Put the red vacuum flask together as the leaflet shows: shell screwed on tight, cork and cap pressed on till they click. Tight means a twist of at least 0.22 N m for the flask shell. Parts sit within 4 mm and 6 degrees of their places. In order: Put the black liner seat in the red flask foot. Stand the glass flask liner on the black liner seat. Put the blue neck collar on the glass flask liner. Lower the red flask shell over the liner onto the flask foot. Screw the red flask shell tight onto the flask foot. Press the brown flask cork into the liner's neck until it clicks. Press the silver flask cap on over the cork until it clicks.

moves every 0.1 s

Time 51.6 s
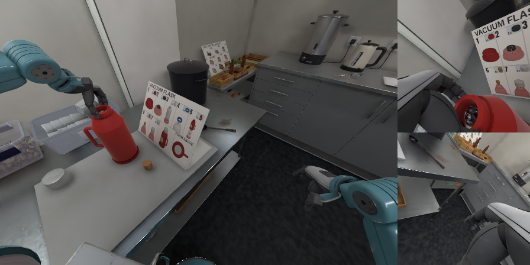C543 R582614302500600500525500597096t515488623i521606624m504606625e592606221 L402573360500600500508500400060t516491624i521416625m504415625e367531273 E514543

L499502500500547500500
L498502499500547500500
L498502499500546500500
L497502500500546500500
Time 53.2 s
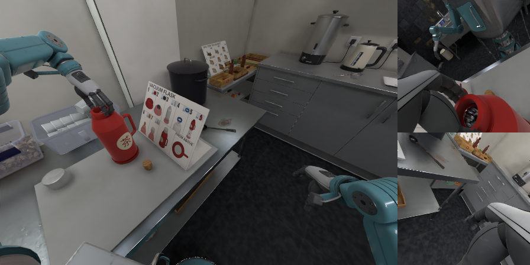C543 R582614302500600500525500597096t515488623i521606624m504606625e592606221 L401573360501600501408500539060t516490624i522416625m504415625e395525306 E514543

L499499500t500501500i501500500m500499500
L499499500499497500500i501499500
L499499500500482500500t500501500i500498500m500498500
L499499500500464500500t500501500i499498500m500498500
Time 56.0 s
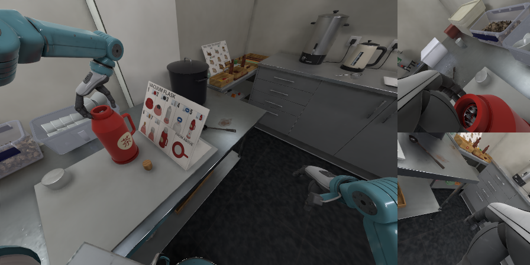C543 R582614302500600500525500597096t515488623i521606624m504606625e592606221 L402573361500600500571500571073t515497624i521410625m504410625e410512309 E514543

hold
hold
hold
L498500499t500495500i500505500m500504500
L497500498m500505500
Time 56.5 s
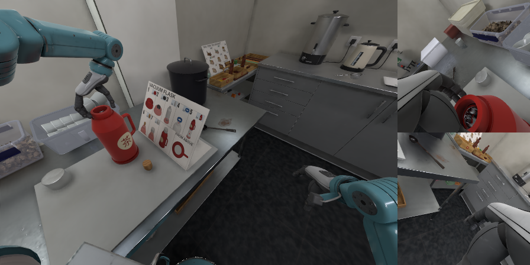C543 R582614302500600500525500597096t515488623i521606624m504606625e592606221 L401573361500600500571500570068t515495624i521412625m504411625e410511309 E514543

Lt500495500i500505500m500505500
L499500500t500495500i500505500m500505500
Lt499500500i500505500m500505500
Lt500493500m500502500
Lt501477498i500513499m500506499
L500500500500503500500t503462493i500521497m500511498
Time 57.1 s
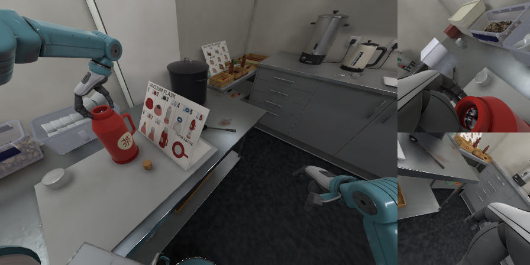C543 R582614302500600500525500597096t515488623i521606624m504606625e592606221 L401573361500600500571500570062t515493624i521416625m504416625e409511309 E514543

L500501500500518500500t503459491i499525496m500513497
L500502500500535500500t503458490i499527495m501515497
L500502500500547500500m501516497
L500502500500553500500
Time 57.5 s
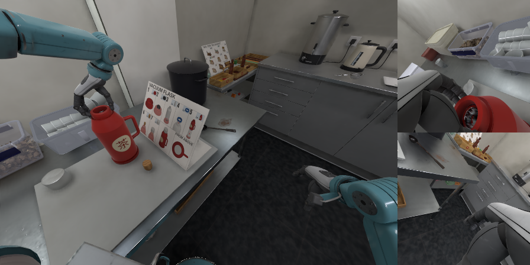C543 R582614302500600500525500597096t515488623i521606624m504606625e592606221 L401573361500600500595500533060t516491624i521417625m504416625e403506303 E514543

L500502500500555500500t502459490
L500502499500556500500e457504467
L500502499500556500500
L500502499500555500500
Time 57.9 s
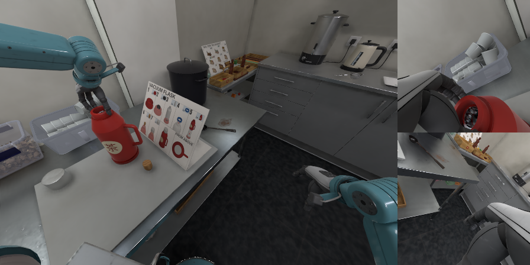C543 R582614302500600500525500597096t515488623i521606624m504606625e592606221 L401574361500600500588500453060t516491624i521417625m504416625e386506288 E514543

L500503499500555500500
L500503499500555500500
L499502498500554500500
L499502499500552500500
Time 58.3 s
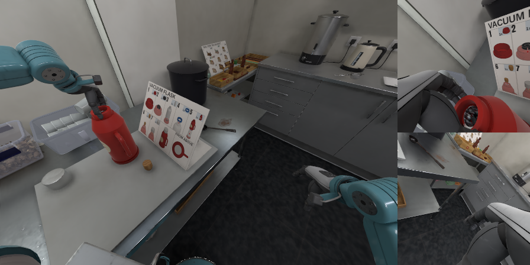C543 R582614302500600500525500597096t515488623i521606624m504606625e592606221 L402574360500600500527500404060t516491624i521416625m504416625e369523274 E514543

L499503499500549500500
L499503499500547500500
L499503499500546500500
L498503499500545500500
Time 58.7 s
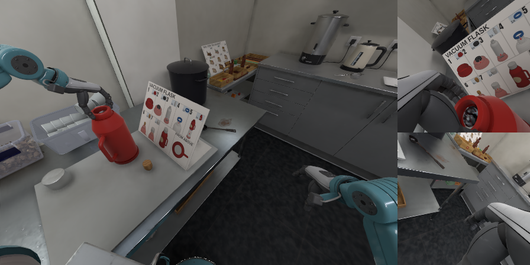C543 R582614302500600500525500597096t515488623i521606624m504606625e592606221 L402574360500600500457500410060t516491624i521416625m504416625e367532272 E514543

L497503499500545500500
L497503499499547500500t500459490i499528495
L497503499499549500500
L498503500500552500500
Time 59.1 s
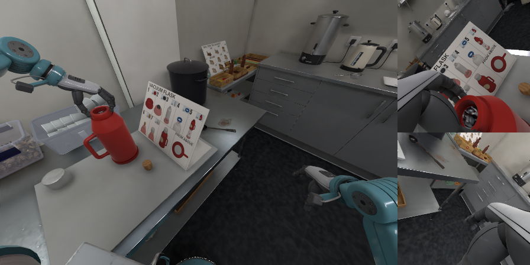C543 R582614302500600500525500597096t515488623i521606624m504606625e592606221 L401574359500600500409500458060t515491624i521416625m504416625e373523282 E514543

L498503501500554500500
L499503501500551500500
L500503501499544500500
L500502501499529500500
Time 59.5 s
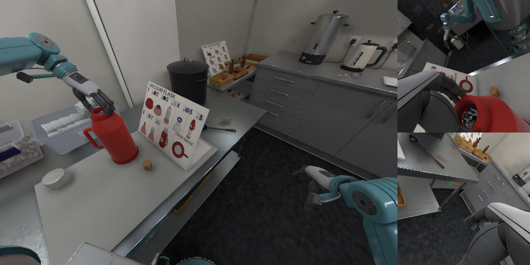C543 R582614302500600500525500597096t515488623i521606624m504606625e592606221 L401574360500600501402500522060t515491624i521416625m504416625e390524302 E514543

hold
L500502500500503500500
hold
Lt502463492i499525496m501514497
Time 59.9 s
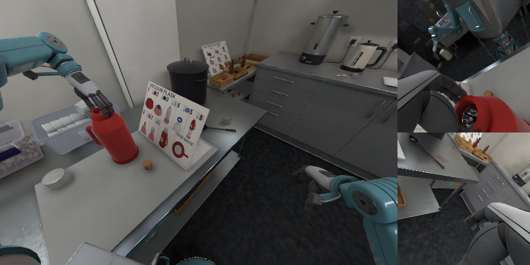C543 R582614302500600500525500597096t515488623i521606624m504606625e592606221 L401574360500600501408500540060t515491624i521416625m504416625e394525305 E514543

L500501501t501483498i500511499m501507499
L499500501t500501500i500499500m500500501
L499499501m500499500
L500499500500499500500t500501500i500498500m500498500
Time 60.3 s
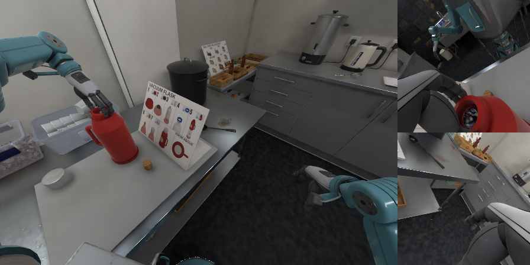C543 R582614302500600500525500597096t515488623i521606624m504606625e592606221 L401574360500600500408500539064t515493624i522414625m504414626e394525305 E514543

L500499500500487500500t500501500i500498500m500498499
L500499500500469500500t500503500i500497500m500497500
L500499499500455500500t500507500i499493500m500494500
L500500499500448500500t500505500
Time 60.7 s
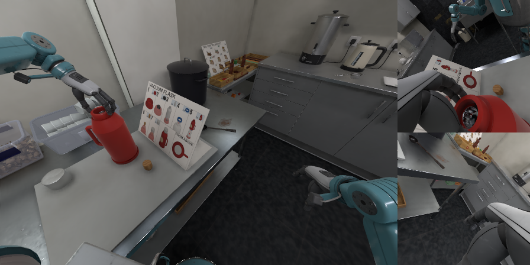C543 R582614302500600500525500597096t515488623i521606624m504606625e592606221 L401574360499600500400499501071t515496624i522410625m504410626e383522294 E514543

L501500500500447500500t500502500i499497500m500497500
L502500500500449499500t500499500i500501500m500501500
L502500500501452499500t500498500i500503500m500502500e477516464
L502500501501454499500
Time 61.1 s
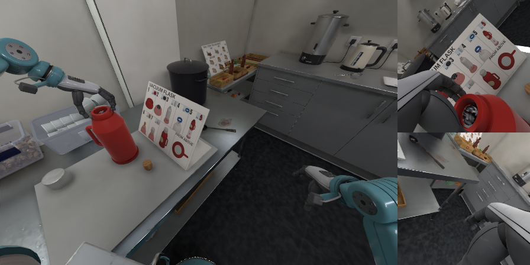C543 R582614302500600500525500597096t515488623i521606624m504606625e592606221 L401574359499600499421499438075t515498624i521408625m504408626e369527276 E514543

L502499501500454499500
L502499502500453499500
L500498502501453500500
L499498502501453500500e507477505
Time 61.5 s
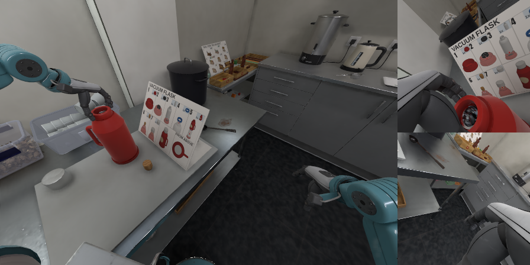C543 R582614302500600500525500597096t515488623i521606624m504606625e592606221 L402574360500600500486500401073t515497624i521410625m504409626e367527270 E514543

L499499501500451500500e512475514
L499500502500448500500
L500500502500446500500
L501499502501445500500
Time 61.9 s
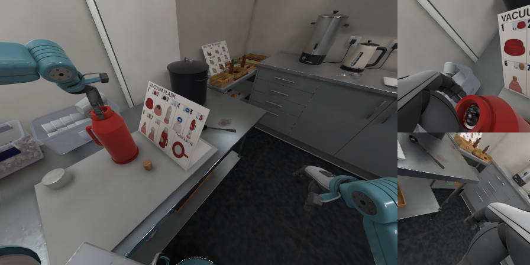C543 R582614302500600500525500597096t515488623i521606624m504606625e592606221 L401574360500600499558499419073t515497624i521410625m504409626e376512279 E514543

L500500501501445500500
L499500501501445500500
L499500501500445500500
L499500501500445500500
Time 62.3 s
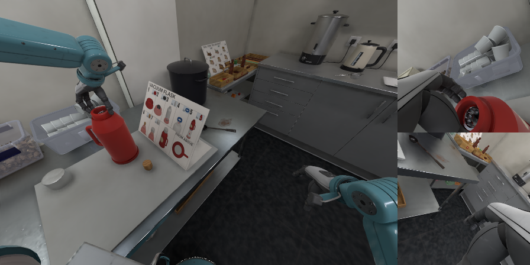C543 R582614302500600500525500597096t515488623i521606624m504606625e592606221 L401574361500600500599500488073t515497624i521410625m504409626e395504295 E514543

L499500500500445500500
L499500500500448500500
L499500500500455500500
L499500500501467500500
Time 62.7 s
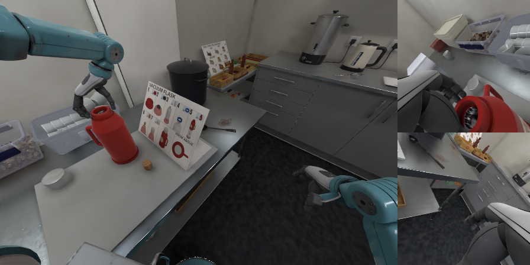C543 R582614302500600500525500597096t515488623i521606624m504606625e592606221 L401574361500600500580500560073t515497624i521410625m504409626e408509307 E514543

L499500500501484500500
hold
hold
L500500500
Lt500495500i500505500m500505500
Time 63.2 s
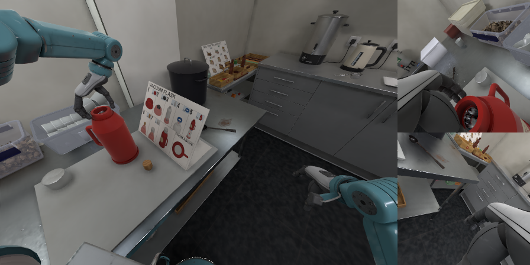C543 R582614302500600500525500597096t515488623i521606624m504606625e592606221 L401574361500600500571500570073t515497624i521410625m504409626e409511309 E514543

L500500500499500500500
Lt500495500i500505500m500505500
L500500500t500501500i500505500m500505500
Lt500499500i500501500m500501500
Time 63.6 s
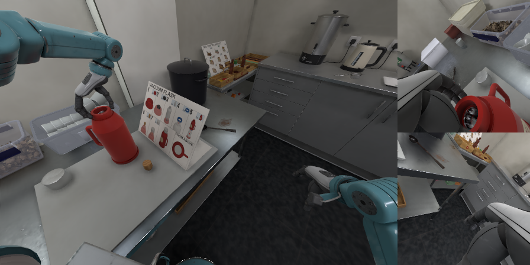C543 R582614302500600500525500597096t515488623i521606624m504606625e592606221 L401574361500600499571500571064t515494624i521414625m504414626e410512309 E514543

Lt501483499i500510500m500505499
Lt502463494i500521498m500510498
Lt504450486i499531494m500516496
L500500500500508500500m501516496
